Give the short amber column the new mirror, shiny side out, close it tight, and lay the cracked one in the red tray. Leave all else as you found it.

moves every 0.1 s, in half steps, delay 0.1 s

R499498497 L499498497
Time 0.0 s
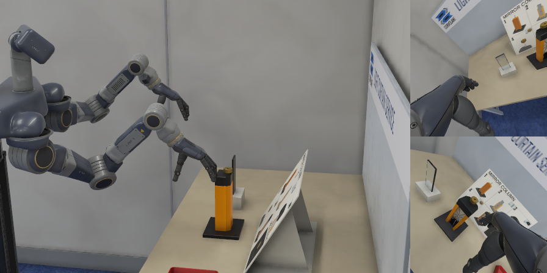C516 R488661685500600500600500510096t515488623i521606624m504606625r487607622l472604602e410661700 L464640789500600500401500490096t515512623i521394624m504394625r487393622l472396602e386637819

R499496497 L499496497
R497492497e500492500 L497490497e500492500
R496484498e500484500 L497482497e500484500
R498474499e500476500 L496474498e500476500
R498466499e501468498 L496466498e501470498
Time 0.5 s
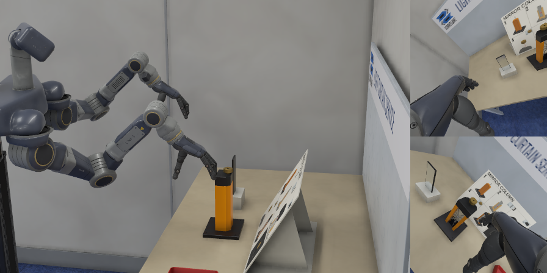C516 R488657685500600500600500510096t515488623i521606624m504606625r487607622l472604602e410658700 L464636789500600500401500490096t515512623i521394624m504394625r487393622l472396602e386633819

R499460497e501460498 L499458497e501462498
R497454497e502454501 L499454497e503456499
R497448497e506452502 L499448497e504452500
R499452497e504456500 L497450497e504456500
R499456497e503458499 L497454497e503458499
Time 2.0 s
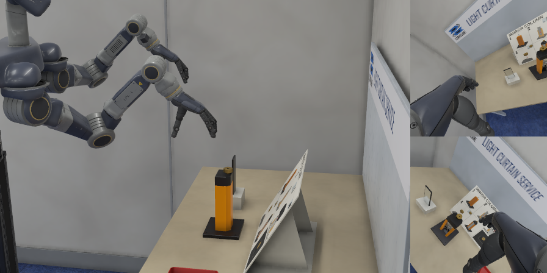C516 R488623685500600500600500510096t515488623i521606624m504606625r487607622l472604602e411625700 L464602789500600500401500490096t515512623i521394624m504394625r487393622l472396602e387601819

R499456497e503456499 L496454498e503458499
R499458497e503458499 L496456498e500458500
R499460497e500460500 L499460497e500462500
R497458497e500460500 L499458497e503460499
R497456497e500458500 L497456497e503458499
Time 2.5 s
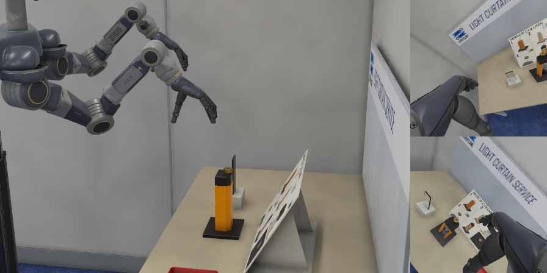C516 R488611685500600500600500510096t515488623i521606624m504606625r487607622l472604602e411612700 L464590790500600500401500490096t515512623i521394624m504394625r487393622l472396602e387587819

R497456497e500458500 L497456497e503458499
R499458497e500458500 L497458497e500460500
R498458499e500458500 L497456497e503458499
R496456498e500458500 L497456497e503458499
R497458497e501458498 L499456497e503458499
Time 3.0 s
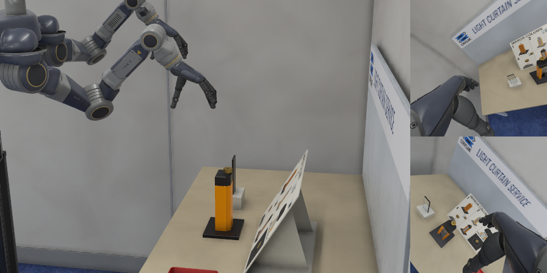C516 R488600685500600500600500510096t515488623i521606624m504606625r487607622l472604602e411602700 L464579789500600500401500490096t515512623i521394624m504394625r487393622l472396602e387578819

R497456497e501456498 L499454497e500456500
R497454497e502454501 L497454497e502456501
R497458497e502458501 L497458497e500460500
R499464497e501464498 L497462497e500464500
R499470497e497468497 L497468497e498468499
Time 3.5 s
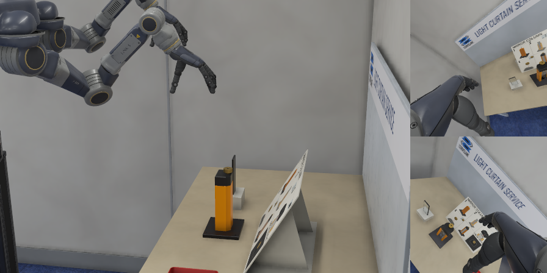C516 R488588685500600500600500510096t515488623i521606624m504606625r487607622l472604602e411589700 L464567789500600500401500490096t515512623i521394624m504394625r487393622l472396602e387564819

R497478497e496474498 L497478497e498476499
R497486497e498484499 L497486497
hold
hold
hold
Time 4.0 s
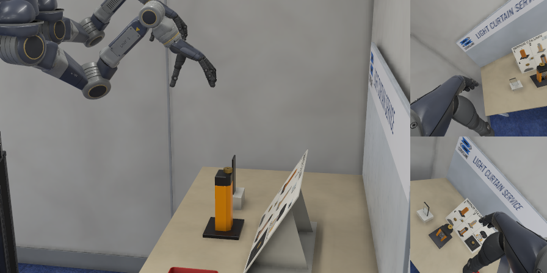C516 R488585685500600500599500510096t515488623i521606624m504606625r487607622l472604602e410585700 L464564789500600500401500490096t515512623i521394624m504394625r487393622l472396602e386561819

B503501497
B511504489
B522509479
B532513469
B541515461
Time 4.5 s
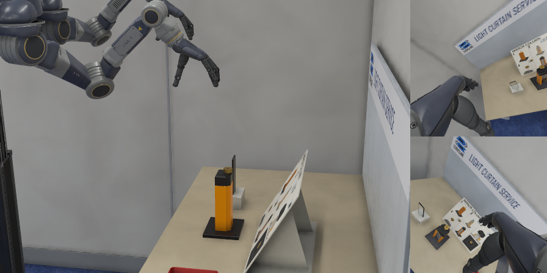C516 R494584680500600500600500504096t515488623i521606624m504606625r487607622l472604602e419585700 L476563786500600500400500496096t515512623i521394624m504394625r487393622l472396602e402561821

L512504502 B546516456
B549517454
B548518454
B545517457
B539514462
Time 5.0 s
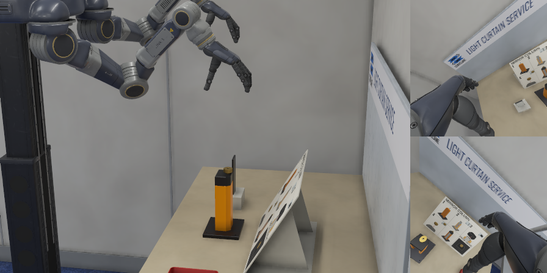C516 R518585667499600500599501487096t515488623i521606624m504606625r487607622l472604602e444585699 L518564774499600500401499513096t515512623i521394624m504394625r487393622l472396602e448561821

B531511470
B521508479
B510504490
hold
hold
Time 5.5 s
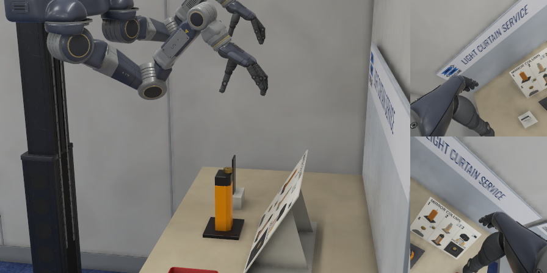C516 R524585660500600500598500481096t515488623i521606624m504606625r487607622l472604602e453585697 L532564767499600500402499519096t515512623i521394624m504394625r487393622l472396602e465561819

hold
hold
hold
hold
hold
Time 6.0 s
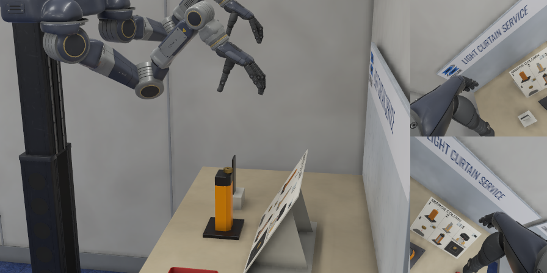C516 R524585661500600500598500481096t515488623i521606624m504606625r487607622l472604602e453585697 L531564768500600500402500519096t515512623i521394624m504394625r487393622l472396602e465561819

hold
hold
hold
E488506
E464519
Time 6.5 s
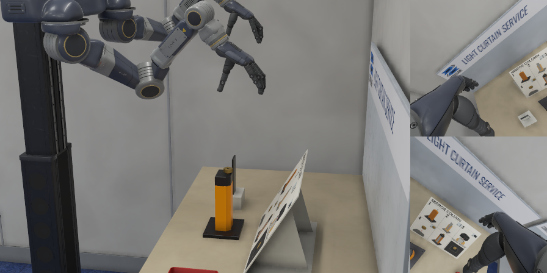C516 R523585661500600500598500481096t515488623i521606624m504606625r487607622l472604602e453585697 L531564768500600500402500519096t515512623i521394624m504394625r487393622l472396602e465561819

E437533
E424539
E433534
hold
hold
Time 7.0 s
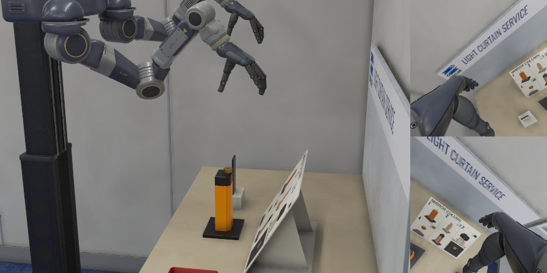C516 R524585660500600500598500481096t515488623i521606624m504606625r487607622l472604602e453585697 L531564768500600500402500519096t515512623i521394624m504394625r487393622l472396602e465561819

hold
hold
hold
hold
hold
hold
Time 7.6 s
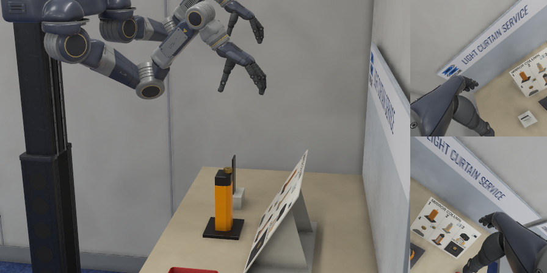C516 R524585661500600500598500481096t515488623i521606624m504606625r487607622l472604602e453585697 L531564768500600500402500519096t515512623i521394624m504394625r487393622l472396602e465561819

Li501500500r500505501
Lm501500500r500528499l501515506
Li502500500m502500500r501560478l505546502
Lr502559452l507563478
Lr503535447l506548454
Lr502508466l503520458
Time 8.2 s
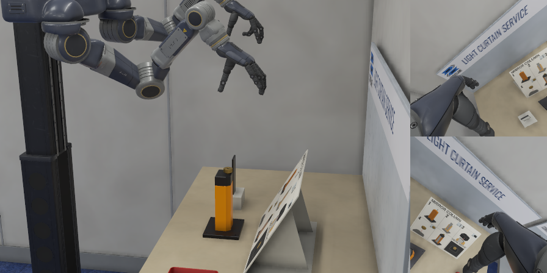C516 R524585661500600500598500481096t515488623i521606624m504606625r487607622l472604602e453585697 L531564768500600500402500519096t515512623i523394624m506394625r490458588l477453595e465561819

Ll500500479
Ll500498494
Lr500500499l500499497
Ri498500500m500487500r500495501 Ll501500497
Ri496500500m500461491r500472499l501485506 Ll501500499
Ri495500500m501443468r501440477l505454502 Ll501500499
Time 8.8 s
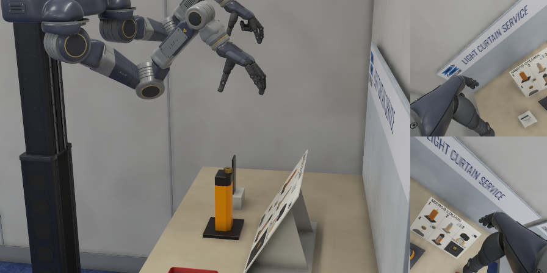C516 R524585661500600500598500481096t515488623i521606624m504604625r487606622l472604602e453585697 L531564768500600500402500519096t515512623i523394624m506394625r490460566l478461560e465561819

Rm502453454r502441452l507437478
Ri498500500m502477460r505466447l506452454
Rr503492468l504481457
Rm501499492r500499492
Rr500500498l501500496
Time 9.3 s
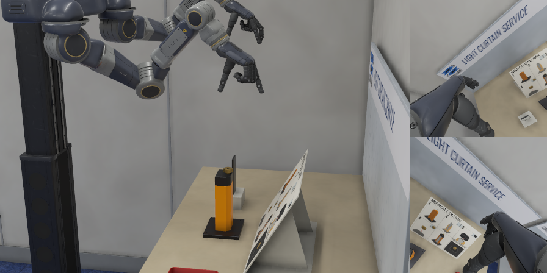C516 R524585661500600500598500481072t515488623i516605624m506544576r491540569l478538564e453585697 L531564768500600500402500519096t515512623i523394624m506394625r490460566l479461559e465561819

Rr499500497l501500498
R499502494498496500500
R503506487494490500500e506510484
R505510478489482499500e509522471
R507518469485472498500e510530458
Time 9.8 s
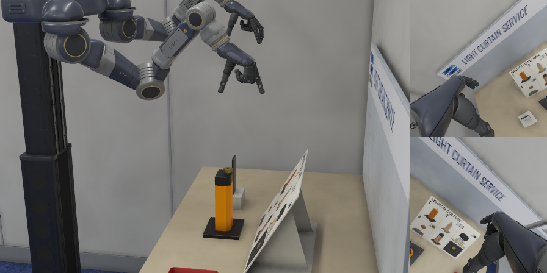C516 R524586659500600498599500484072t515488623i516605624m507543574r490540566l479539560e454586696 L531564768500600500402500519096t515512623i523394624m506394625r490460566l479461559e465561819

R509526461481464499500e508536449
R507532455477456498500e505542439
R504542450473450499500e499548430
R499552447471444501500e493552421
R493560446471438501500e483554418
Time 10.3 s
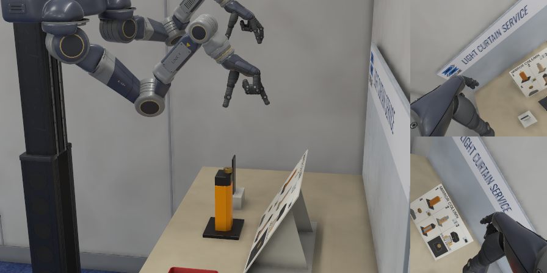C516 R527595647506597476597500526072t515488623i516605624m507543574r490540566l479539560e455600677 L531564768500600500402500519096t515512623i523394624m506394625r490460566l479461559e465561819

R485568448473434501500e471554417
R478576454475432500500e461552419
R469580460481430499500e450550426
R459582469487430497500e444546434
R453578479492432494500e438540443
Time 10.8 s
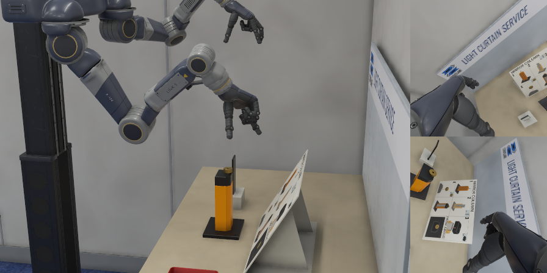C516 R523615634526589464563512577072t515488623i516605624m507543574r490540566l479539560e443614656 L531564768500600500402500519096t515512623i523394624m506394625r490460566l479461559e465561819

R450574490498436490500e435534455
R449564501503442487500e434528467
R451554508506450484500e439524478 L498500499
R454544514510458481500e445520487
R459534517510464481500e451514492
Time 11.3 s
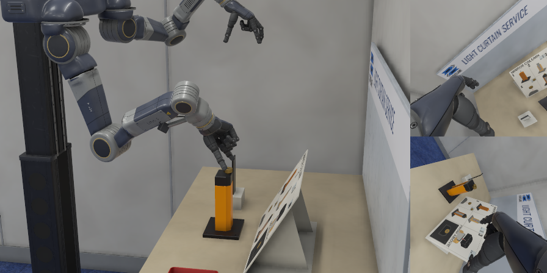C516 R511633635552584485515508599072t515488623i516605624m507543574r490540566l479539560e425622648 L531564768500600500402500519096t515512623i523394624m506394625r490460566l479461559e465561819

R467522515510472483500e462510495
R474514513509480485500e473506499
R482510509506488490500e482504501
R491504504503494495500
hold
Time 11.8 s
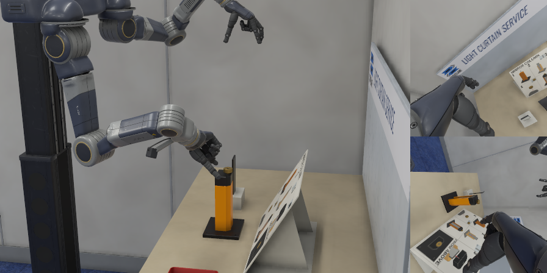C516 R505637639564577502496500600072t515488623i516605624m507543574r490540566l479539560e417624648 L531564768500600500402500519096t515512623i523394624m506394625r490460566l479461559e465561819

R498500500
hold
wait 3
R496498499
R495498497
R495498497
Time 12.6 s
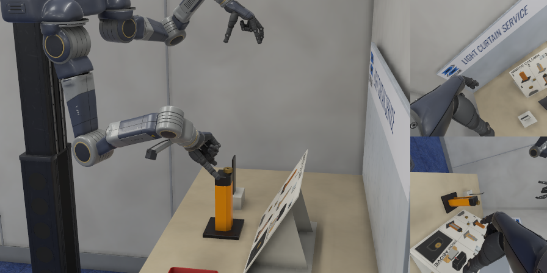C516 R504637639564577503495500600072t515488623i516605624m507543574r490540566l479539560e417624648 L531564768500600500402500519096t515512623i523394624m506394625r490460566l479461559e465561819

hold
hold
Rt500502500i500499500 L494524483500518500500t500498501i501503501m500502500
R498500500501500498500t500505501i500496501 L490552468500536500500t500490501i501513501m500510500
Rt500506501i500495501 L487572456500550500500t500489501i500515501m500512500
Rt500507502i500492502 L485584450500560500500t500487501i500512500m500512500
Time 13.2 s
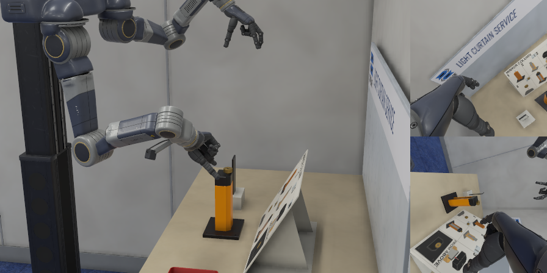C516 R504637639565576503495500600067t515491624i516603624m507543574r490540566l479539560e417624648 L530571763500600500407500536090t515506624i524403626m506400625r490460566l479461559e464570817

Rt500516503i500483503m500500498r500501498l500500498 L484590446500564500500t500488500i500510500m500512500e487566483
Rt500506501i500494501m499500500r500501500l500500499 L484592444500564498500t500488500i500511500m500512500e491558480
Rt500512501i500489501m500500498r500500498l500501498 L484590446500564498500t500488500i500511500m500512500e496554474
R498498499t500517500i500483500m500500497r500500497l501500497 L484590446500564500500t500499500i500499500m500501500e503548470
Rt500493499i500507499m500500501r500500501l500500501 L484590446498562500500t500485499i499505500m500506499r500500499l500500499e508540467
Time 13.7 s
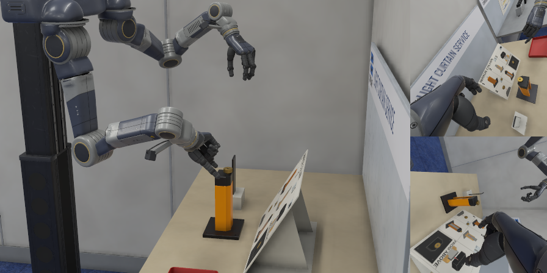C516 R504637639565576503495500600048t515503626i516590627m506543573r490541565l479539559e417624648 L527594750500600500439500579057t515490624i524419626m506417625r490460566l479461559e462583813

L484590446498562500500t500499500i500504500m500504500r499500500l500501500e512534466
Rt500484498r500500502l500500502 L484590446500564500500t500497500i500505500r500500501e520526464
Rr500500501 L484590446500564498500t500494499i500504499m500503500r500500501e525520461
Rt500498499 L483590449500564498500t502475494i499511497m500511497r500499498l500499498
L483588449500564498500t500494499i500503499m500504499r500500499l500499500
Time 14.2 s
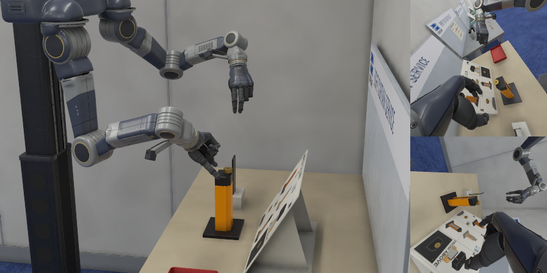C516 R504637639565576503495500600058t515496625i516597626m506543574r490540566l479539559e417624648 L523622734499600500501500600041t515480624i523425625m506423625r490460566l479461560e468592801

L484588444500564500500t499507501i501496501m500498501
L485584440500564500500t499515503r500500501
L482574438500566498500r500500501
L481562435500566498500i500499500e554484420
L481548433500566498500e554476410
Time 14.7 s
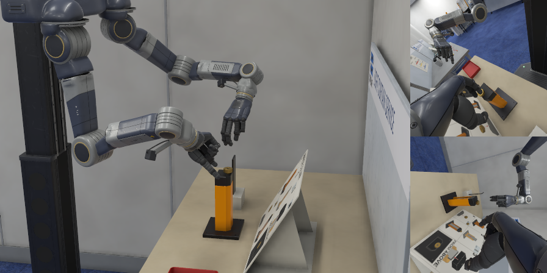C516 R504637639565576503495500600059t515496624i516597626m506543574r490540566l479539559e417624648 L520643720499600500554500584043t515482624i524424626m506424625r490460566l478460559e477593786

L483534434500564498500e547476401
L484522444500554498500e535480409
L487514458500542498500e523482428
L490506478500522500500
L495500495500506500500
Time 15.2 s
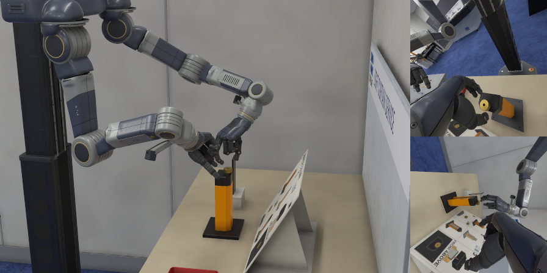C516 R504638639565576503495500600059t515496624i516597626m506543574r490540566l479539559e417624648 L516653703500600500590500543044t515483624i524424625m506423625r490460566l478460560e488587762

L499498502
hold
hold
hold
hold
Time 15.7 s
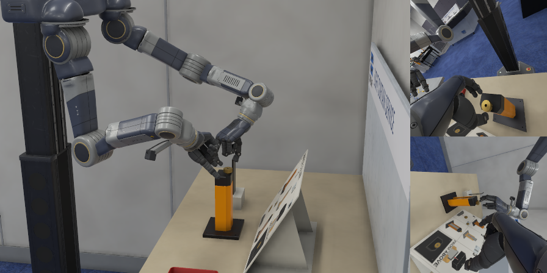C516 R504637639565576503495500600059t515496624i516597626m506543574r490540566l479539559e417624648 L516653703500600500591500542044t515483624i524424625m506423625r490460566l478460560e488587762

hold
hold
R499498502 L495498503
hold
hold
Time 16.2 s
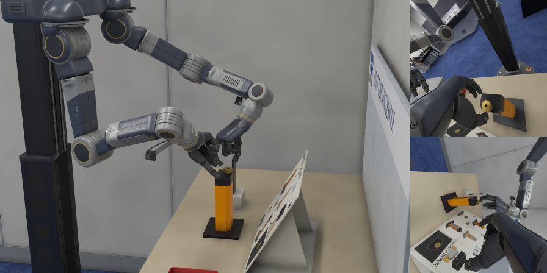C516 R504637639565576503495500600059t515496624i516597626m506543574r490540566l479539559e417624648 L515652703500600500591500542044t515483624i524424625m506423625r490460566l478460560e488588762

hold
L498514500t500496500i500504500m500504500
L498530500t501488498i499505499m500505498r500500499l501500499
L498536500t500497500i500503500m500503500r500500499l501500500
L499532502t501488498i499506499m500506499l500500499
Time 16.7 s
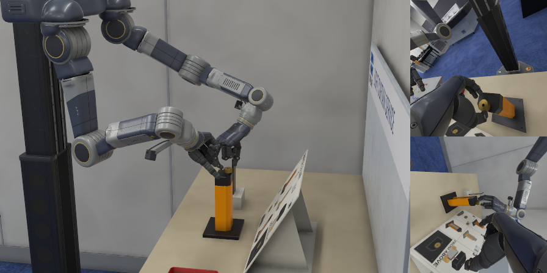C516 R504637639565576503495500600059t515496624i516597626m506543574r490540566l479539559e417624648 L515657703500600500591500542034t516476624i523428625m506427624r490460566l479460559e488589761

L499518502t501478494i499512498m500511497r500500497l500500497
L496506501t499503500i500499500m500499500r500500501l500500501
Lt499508501l500500501
Lt499510501i501493501m501494502r500500502
Li500498501m500498501
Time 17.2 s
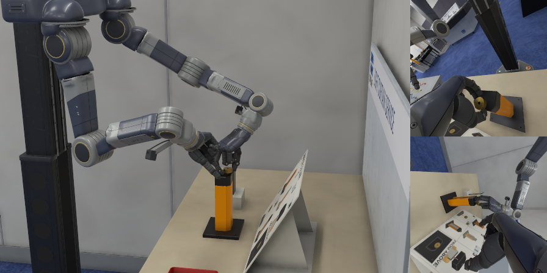C516 R504637639565576503495500600059t515496624i516597626m506543574r490540566l479539559e417624648 L515661703500600500591500542036t515479624i524428625m506428625r490460566l478461559e487590759

Lt500501500
R499500502 Lt500494500i500505500m500505500
Li500506500
Li500506500m500505500
Lt500496500i500506500m500505500
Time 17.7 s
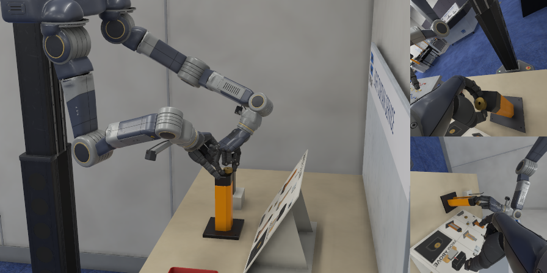C516 R504637639565576503495500600059t515496624i516597626m506543574r490540566l479539559e417624648 L515661703500600500591500542030t515476624i524432626m506431625r490460566l478461559e487590759

Lt500501500i500506500m500505500
Li500506500m500505500
Lt501495499i500503499m500502499
L499498502t502481495i499507497m500506497r500500498l501500498
Lt503470490i498512495m499511494r500500497
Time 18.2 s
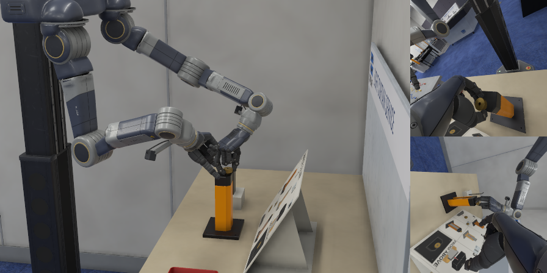C516 R504637639565576503495500600059t515496624i516597626m506543574r490540566l479539559e417624648 L515661703500600500591500542025t515476624i524437626m506436625r490460566l478461559e487590759

Lt503468489i498514495m499513494r500500497l501500497
L498496500500494500500i497515495m499514494r500500497
L496496501500484500500i497516494r500500497l501500498
L496496501500472500500r500500497l500500498
L498496499498460499500r500500497l500500498
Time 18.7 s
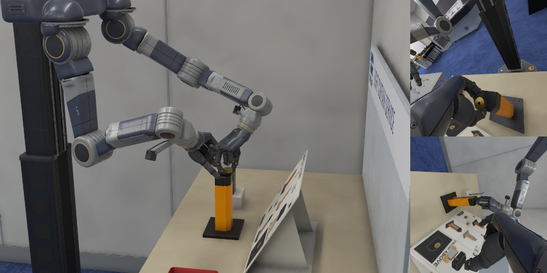C516 R504637639565576504495500600059t515496624i516597626m506543574r490540566l479539559e417624648 L515661703500600501585500553021t514473624i523437625m505436625r490460561l479460555e486592763

L498498499498448499500
L498496500500438500500r500499497l500499498e467526558
L498498500500422500500
L498498500500406500500
L497498503500398500500r500499499l500499498e423548561
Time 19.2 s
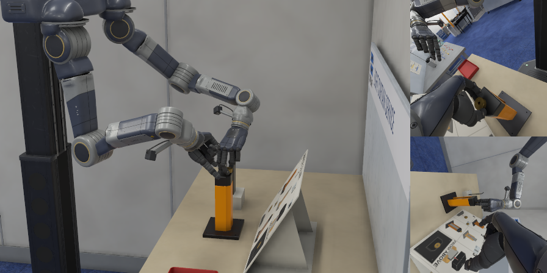C516 R504637639565576504495500600059t515496624i516597626m506543574r490540566l479539559e417624648 L515661703500600500543500590021t514472624i524437625m505436625r490459558l479459553e477599776

L497500503502396500500
L499500502502396500500
L499498502500396500500r499499499
L497498503500398500500
L499498502500400500500
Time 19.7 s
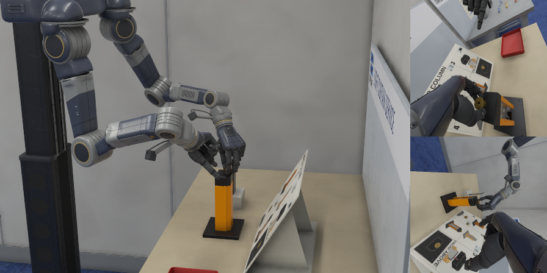C516 R504637639565576504495500600059t515496624i516597626m506543574r490540566l479539559e417624648 L515660703499600500442500581021t513472624i524437625m505435625r490458556l478459551e450615783

L497498503502400500500
L497498503504398499500
L497498503502398500500
L497498505502396500500e545494458
L495498505502394500500
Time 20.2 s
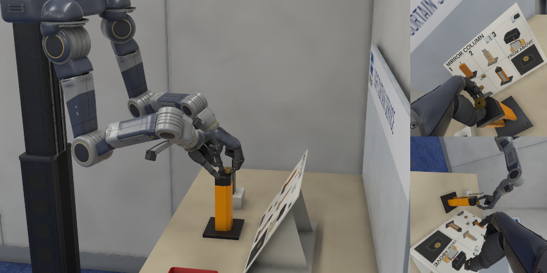C516 R504637639565576503495500600059t515496624i516597626m506543574r490540566l479539559e417624648 L516660703500600499400500499021t514472624i524437625m505435625r490458556l478459551e444622768

L495498505502394500500
L497498503502394501500
L495496503502392501500
L495496503502392501500e560460413
L495496503500394502500
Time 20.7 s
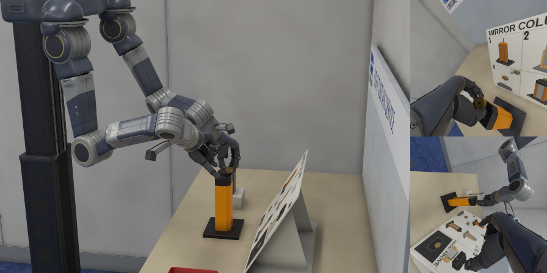C516 R504638639565576503495500600059t515496624i516597626m506543574r490540566l479539559e417624648 L516660703501600500447500415021t515472624i524437625m505436625r490458556l478459551e462614748

L494496501500402502500
L494496501500420502500
L492496502500442500500
L494494501500460500500
L494496501500476500500e495490470
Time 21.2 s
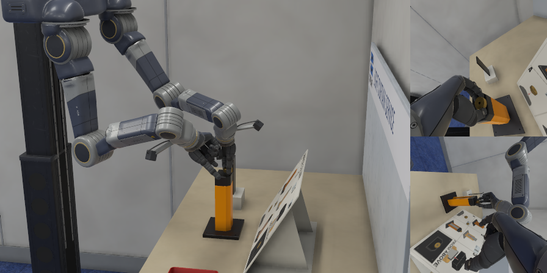C516 R505638639565576503495500600059t515496624i516597626m506543574r490540566l479539559e417624648 L516660703500600500509500400021t515472624i524437625m505436625r490458556l478459551e467607735

L494496501500490500500
L494496501498498500500
hold
hold
L497498503500500500500
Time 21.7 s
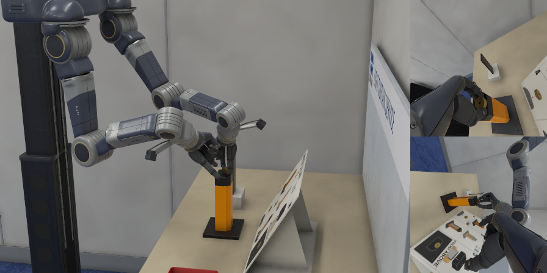C516 R504638639565576503495500600059t515496624i516597626m506543574r490540566l479539559e416624648 L516660703500600500517500402021t516472624i524437625m505437625r490458556l478459551e466606731

hold
hold
hold
L496496501500504500500t501478493i498513496m500510496r500499500
L494496501500508500500t500492498i499504499m500503499
L494496500498518500500t500501500i500499500m500499500r500501500
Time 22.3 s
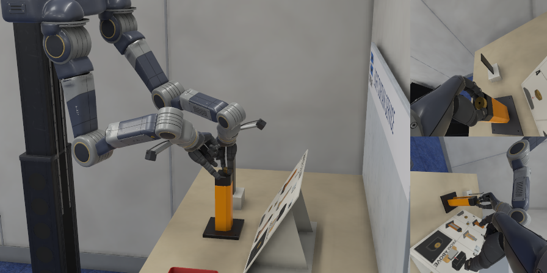C516 R504638639565576504495500600059t515496624i516597626m506543574r490540566l479539559e416624648 L516660703500600501517501401021t516472624i524436626m505436625r490458556l478459551e466606731

L496496501498534500500t500502500i500498500m500498500r500501500
L497498503500564500500t499503500i500498500m500497500
L499498502500594500500t499504500i499497500m500496500
L499500502500606500500t499503500i499496499m501496500r500500503l500500503
L499500502500606500500t499501500m501497500r500501504l500501503
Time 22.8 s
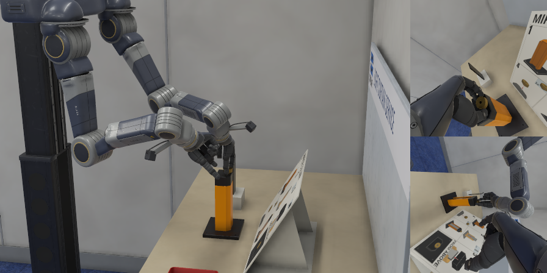C516 R504637639565576504495499600059t515496624i516597626m506543574r490540566l479539559e416624648 L515660703500600500471500404029t516476624i524432626m505433625r490458556l478459551e461612740

L499500502498606500500r500501508l501502506
L498500500498606500500l500501503e435532576
L498500500500606498500i500501500
L498500500500606498500r500500502l500500502
L496500501500600498500
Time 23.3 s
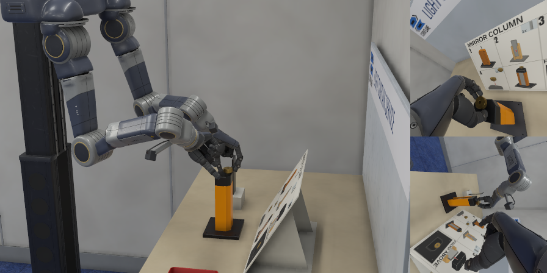C516 R504637639565576504495500600059t515496624i516597626m506543574r490540566l479539559e417624648 L515660703499600500401499483033t515477624i523429625m506430625r490460565l478460556e440623762

L498498500498594499500r500500501e456508523
L500500500498592500500l501500501
L500500502500592500500l501500501
L500500502500596500500
L499500502498602500500
